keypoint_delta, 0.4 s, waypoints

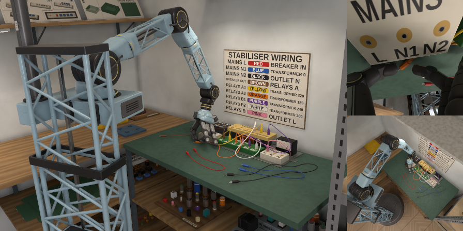R 104 651 1652, -27 92 -29, 51 -12 -85, 28, tips 0 -27 158, 30 121 161, 0 24 160, -30 124 157. Camera 1505, -1 29 96, 100 5 0

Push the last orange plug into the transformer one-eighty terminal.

R499506499499500505503499497t500499500i500504497m500500500r500500500
